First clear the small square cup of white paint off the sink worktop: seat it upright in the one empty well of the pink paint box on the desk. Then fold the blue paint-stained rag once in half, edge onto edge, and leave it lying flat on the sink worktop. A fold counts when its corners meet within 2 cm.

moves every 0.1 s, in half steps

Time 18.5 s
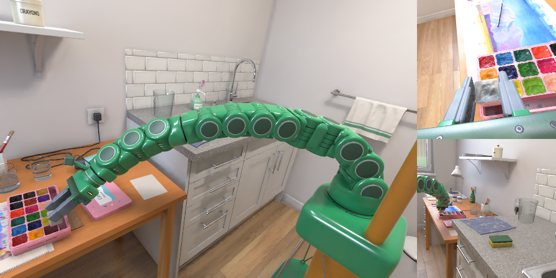C523 R404627372438559449436500577035e507559417

R484522490
R491516496
R497508497
hold
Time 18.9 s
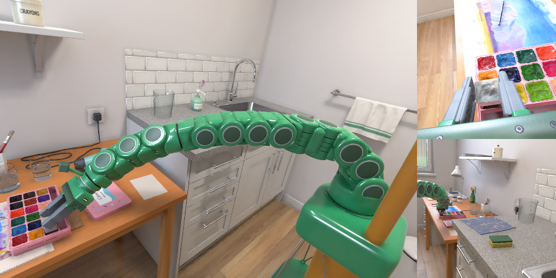C523 R402631370438559448436500577035e505564416

R500500500
hold
hold
R501504498
R501508498500502500500
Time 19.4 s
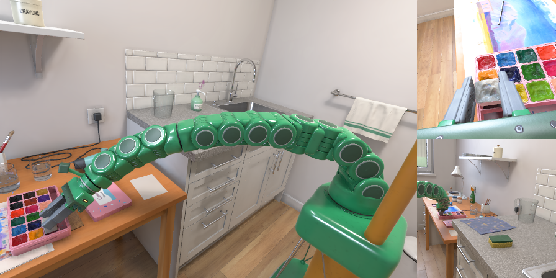C523 R402632370438559448436500577035e505565416

R500510500
R500508500
R502508501
R502508501
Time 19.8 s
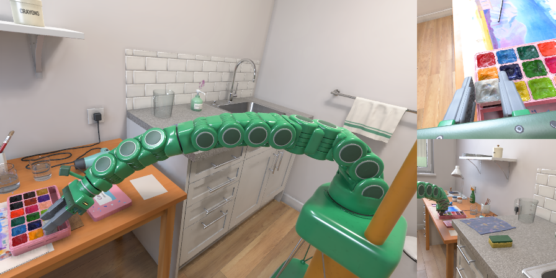C523 R402634370437559449437500577035e505566416

R499508502
R499508502
R500508500
R500508500500500500513
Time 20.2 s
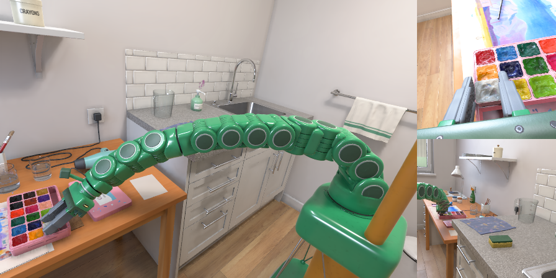C523 R402636370438559449436500577035e505568416

hold
hold
hold
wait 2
R500480500
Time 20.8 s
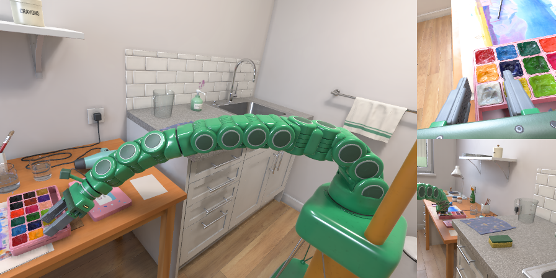C523 R402636370438559449436500577048e505569416

R499458504500502500500
R499434518498512499500
R500420533497526503500
R500428556497546505500
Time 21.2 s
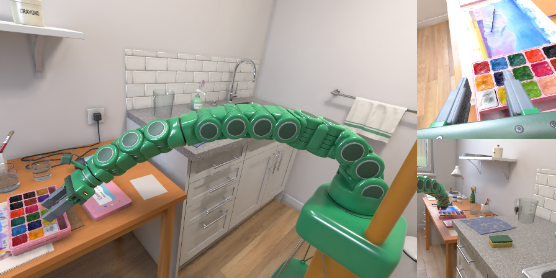C523 R402623374432557454444500583048e508555415

R499450582496562507497
R502462596497570510500
R503470600499574510500
R506466603499576510500
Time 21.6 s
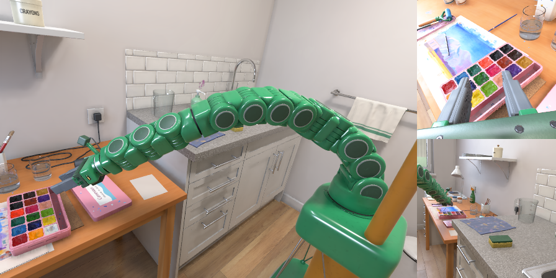C523 R401613394414551491490501599045e516543407

R518472606500576508500e510478438
R531472613503578505500e505488448
R538470617503578503500
R546470617502574501500
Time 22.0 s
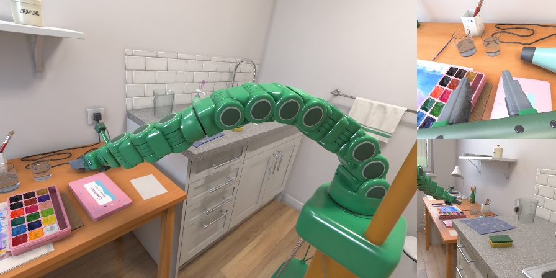C523 R405606418420547538544501590045e517539397

R556472618501572498497
R565476616497568495500
R570480613496562493500
R570478611493558494500
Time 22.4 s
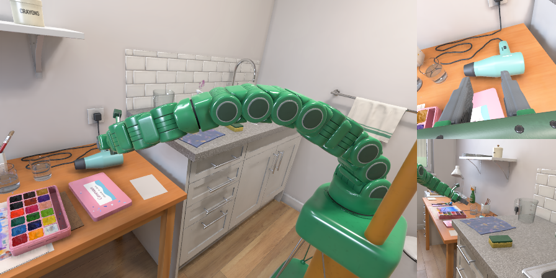C523 R418600444449550570581500559042e514536398

R572482605493554494500
R573482608491552494500
R574480604491552496500e484508539
R574480604488552497497e482512545
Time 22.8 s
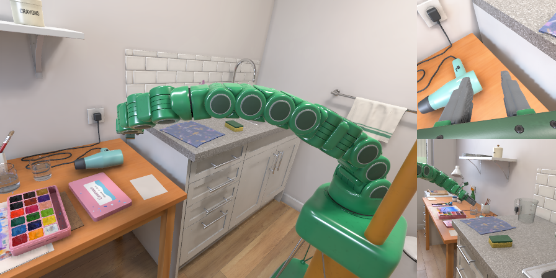C523 R434596467480557580597500524042e512535406

R573480601486550498500e484516556
R574484604482546497500e486514569
R573490600480544499500
R573494600474542504500
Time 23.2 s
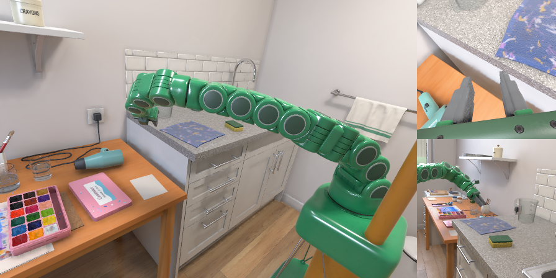C523 R450592489508568573599500490039e509537421

R572496595467538506500
R572498595463534509497e511506617
R571500595460532512500e521506627
R571504593456530518500e536496640
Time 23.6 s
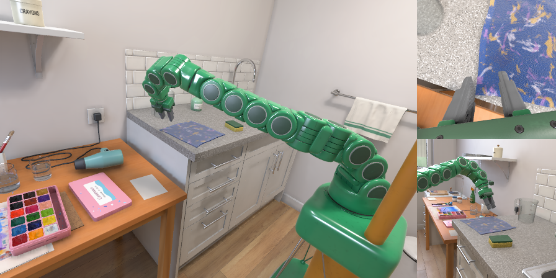C523 R465591510519586548593500464036e512536446

R568506590453528521500e550488649
R565504591455526523500e565484657
R565506591456524526500e577486658
R558512587463520523497e576494639
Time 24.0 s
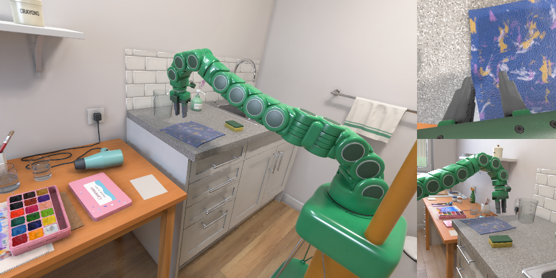C523 R479592529509599514584500446036e525533478

R551524581473516518500e567504616
R536528561485508511500e548496578
R521526540495502505500e532484545
R510516519e517486521
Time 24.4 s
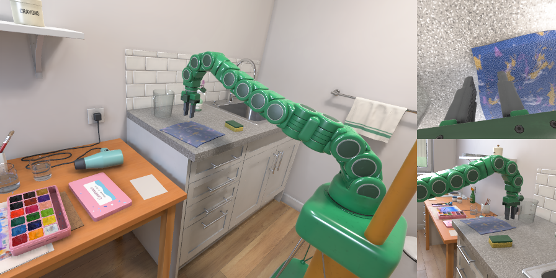C523 R487598543501600500580499441033e536532497

hold
hold
hold
R500500500
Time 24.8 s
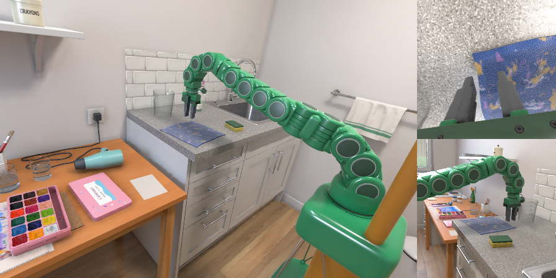C523 R488599544501600500580499440033e536531498

hold
R501504502
R508510510
R512518518
R513522522
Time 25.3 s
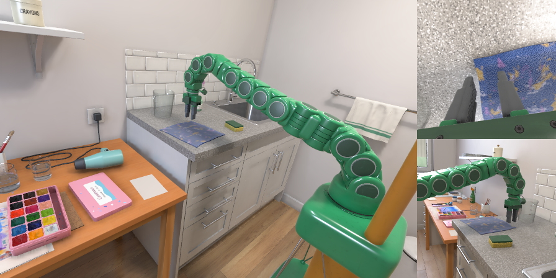C523 R489601546501600500580500441033e537532499

R510526517
R506530508
R502526501
R499512502
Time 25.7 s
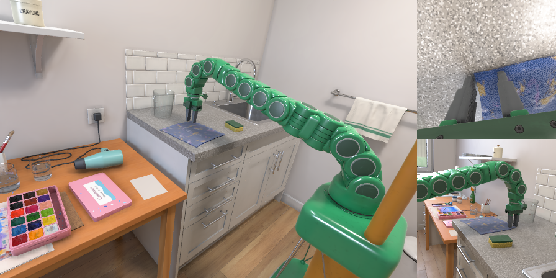C523 R490607548501600500580499441033e538534501

R499506502
hold
hold
hold
R500502500499500502493
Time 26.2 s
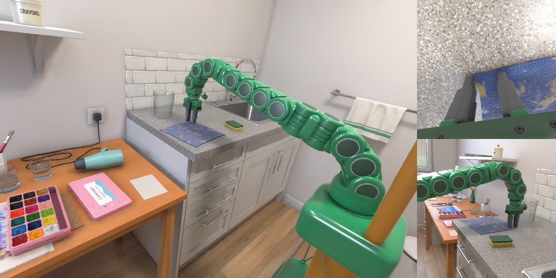C523 R490607548501600500580499441033e538534501

R502504499
R504504499502500501494
R505504497
R507504496500500500494
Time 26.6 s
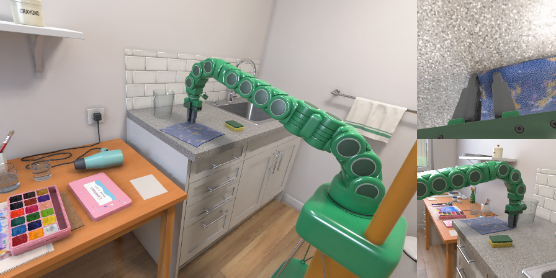C523 R491607548500600500580500441021e539532500

R507504496
R507504498500500500495
R507504498
R507506496500500500495
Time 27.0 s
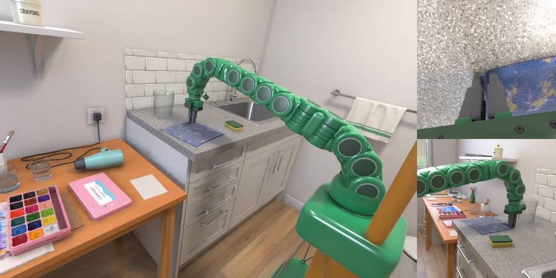C523 R492607547500600500581500441010e540530500

R505506495500500500495
R505508497
hold
hold
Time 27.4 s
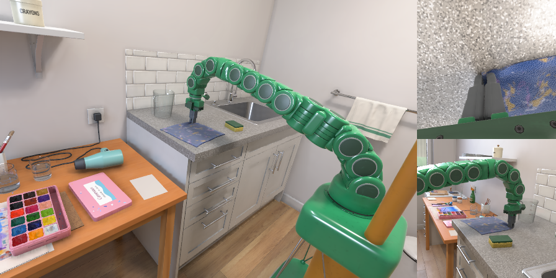C523 R493607546500600500581500441005e541528500

R502508499500500500490
hold
hold
R506498493
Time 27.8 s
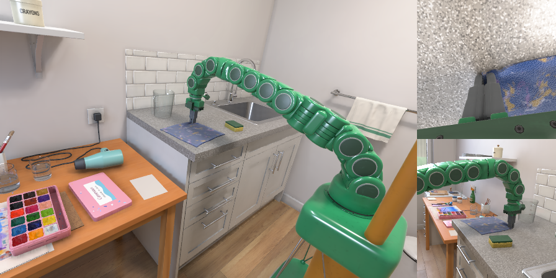C523 R493607546500600500581500441004e541527500

R513484483
R520466472
R524450463
R528434458
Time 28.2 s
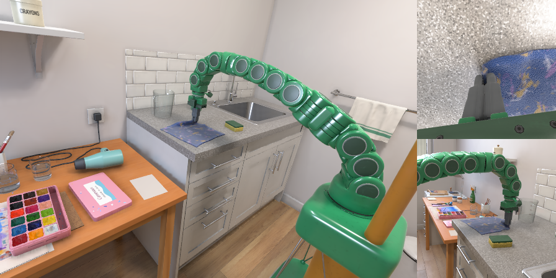C523 R497600541500600501581501441004e547516496

R535434451
R544436451
R549452453
R560476458
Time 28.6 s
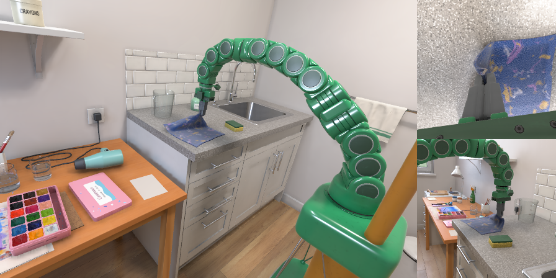C523 R506588530500600501581501441004e558499490

R572502463
R569524472
R563532479e554494508
R548532490e539504510
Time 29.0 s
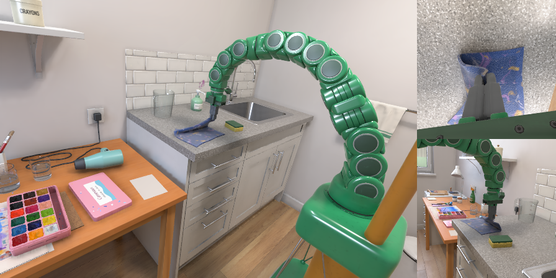C523 R520591524500600500581500441004e572493490

R533522492
R519512497
R504502499
hold
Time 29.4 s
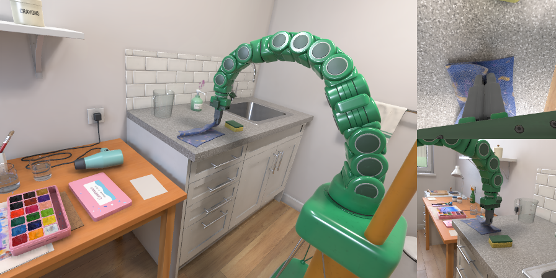C523 R525594523500600500581500441004e575493491

hold
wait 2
R509504490
R519508482501502498500
R520518487
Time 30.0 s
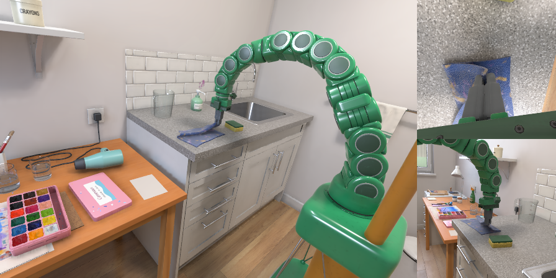C523 R527595521500600500580500440004e577492490

R517526492
R511528497
R506528500
R506526502
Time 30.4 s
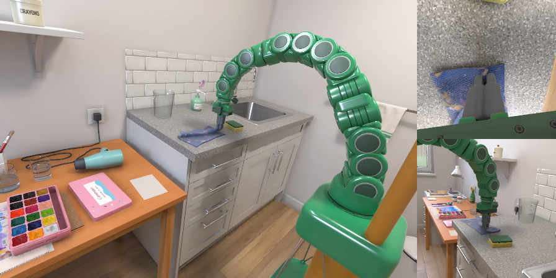C523 R529601520501600500580499440004e577494491

R504520501500500500526
hold
R502500499
hold
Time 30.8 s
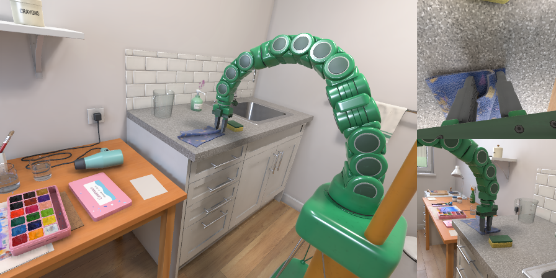C523 R530604520501600500580499440030e577496492

hold
hold
R500482500
R496464499500502500504
R479450494500506500500
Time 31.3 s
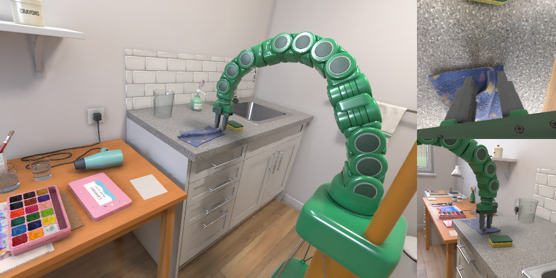C523 R530600520501600500580499440034e578494491

R454446488500512500500
R424464480498522499500
R403488475498528499500
R393496472499530498500
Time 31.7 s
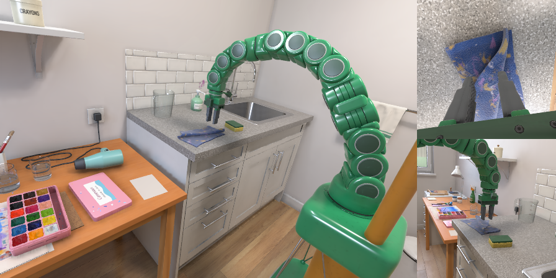C523 R515592516501600499570498429034e566493485

R394498471499530498500
R394502471498530499500
R396504471498530501500
R408516474498528499500
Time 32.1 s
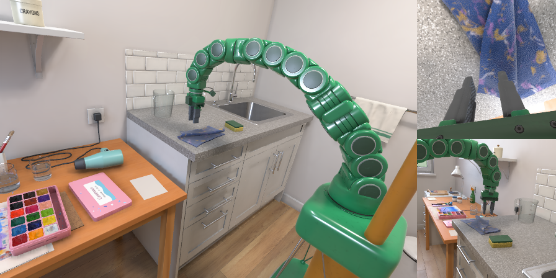C523 R492592509503600496552496415034e546503479

R421524479500522500500
R442524485499516502500
R463520492499512502500
R481508495
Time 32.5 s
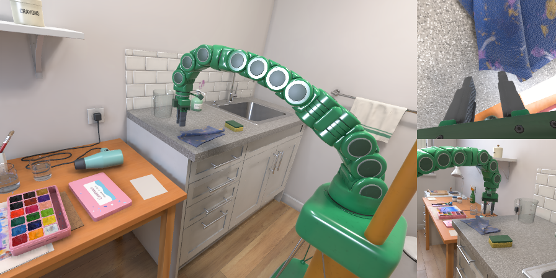C523 R479597506503600496540495408034e535513476

hold
hold
hold
R502502501500502500500
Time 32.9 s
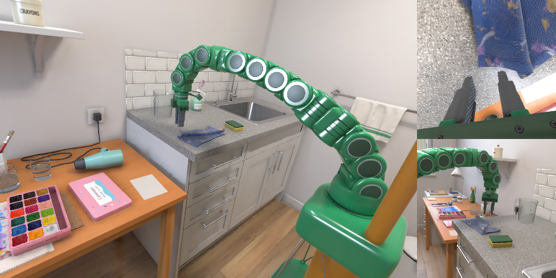C523 R478597506502600496539495408034e534514475

R512508503498510499500
R521516506498518499500
R525520507498522499500
R522524504498522499500
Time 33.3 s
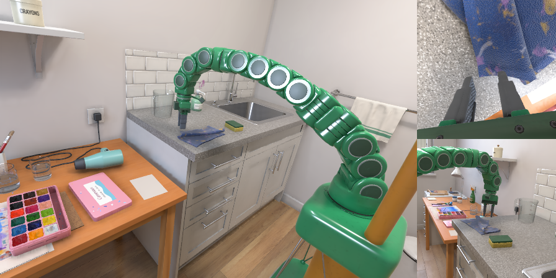C523 R482601507502600494528494404034e537513477

R515528500498514499500
R506528500
R499520502
R500510500
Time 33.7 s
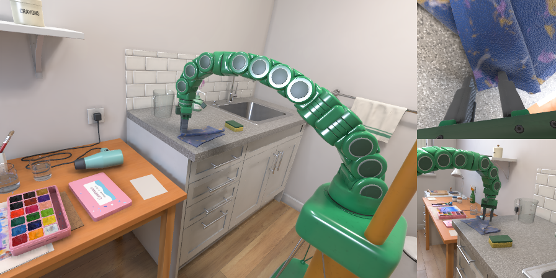C523 R484606507502600493522493403034e538515479

R501506498
R500504500
R500506500
R501504498500500500492
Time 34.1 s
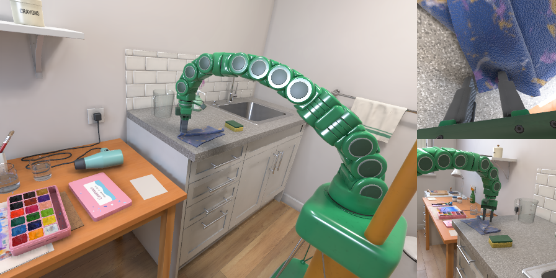C523 R483607507502600493522493403034e537516479

R503502497
R502504494500500500490
R502504494
R502504492500500500494
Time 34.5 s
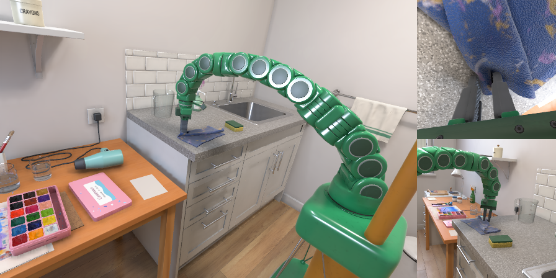C523 R484607506502600493522493403020e538515478

R504504493
R504506493500500500495
R502506492
R502506492501500498495
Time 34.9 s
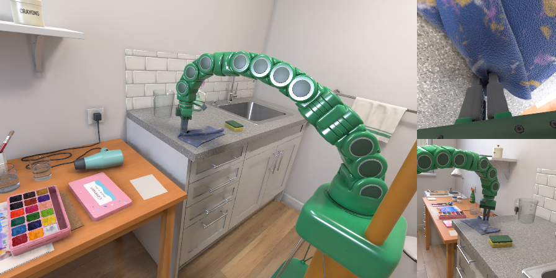C523 R484607504501600493522493403010e538514478

R502506492501500498495
R502506494
hold
hold
R501506498
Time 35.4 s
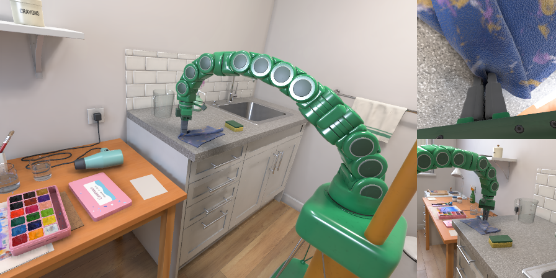C523 R484607503502600494522493403007e538514477

hold
R501504498
R503496495500494500500
R509484490502488501500
R514466485502482501500
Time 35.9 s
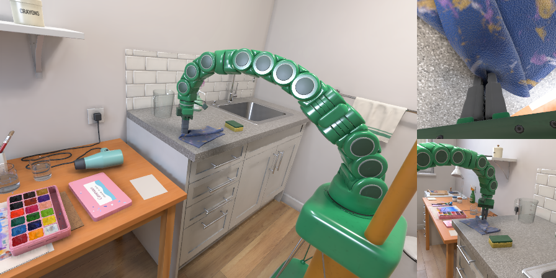C523 R486605502502600495528494404007e540512476

R518450480502476501500
R522442473502470501500
R524442463502462501500
R525456451503454503500
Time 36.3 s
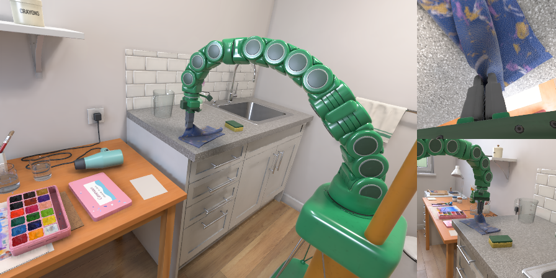C523 R491593495502600497552497415007e546500471

R526472441503448503500
R521498441502452501500
R515512448502462501500
R508518461500474500500
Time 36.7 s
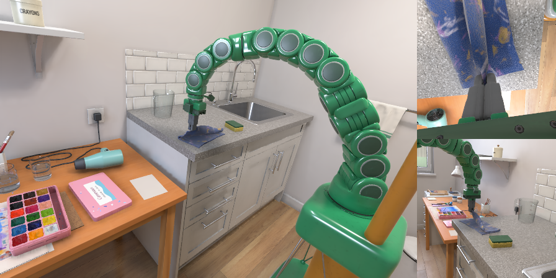C523 R495593483501600500577500436005e551493463

R507514475500482500500
R503508488
R501502496500498500490
hold
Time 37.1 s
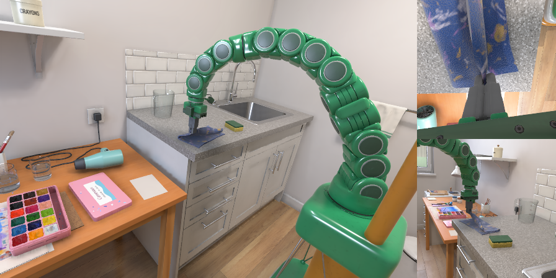C523 R495595480501600500580500440004e552493461

hold
hold
hold
R515500491
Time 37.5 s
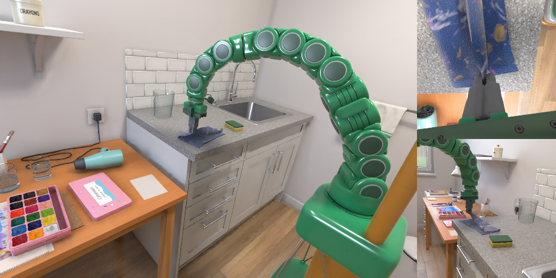C523 R496595480501600500580500440004e552493461

R532502481
R535506478
R533514477
R519526482498498499500
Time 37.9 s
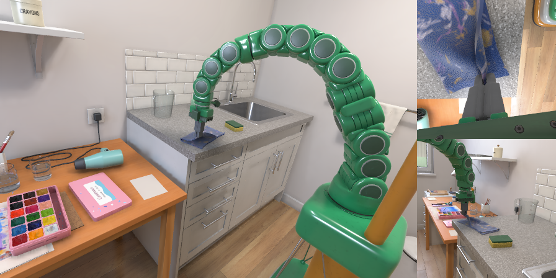C523 R503597476500600500580500440004e557490460

R507532489
R502534492
R502530494500500500526
hold
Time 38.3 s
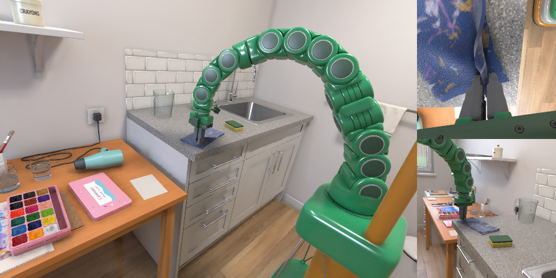C523 R503604474500600500580499440016e555494460

hold
R498496499
hold
hold
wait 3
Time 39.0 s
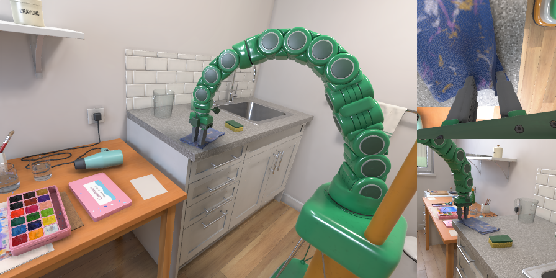C523 R503604474500600500580500440030e555494460

R500480500500500500505
R503458503500500500516
R519440515
R539434533501500498513
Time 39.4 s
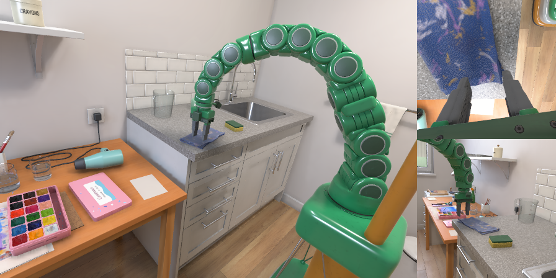C523 R505596476500600500580500440046e559489460

R556440554
R573448568500500500512
R580456572
R581458577501500498511
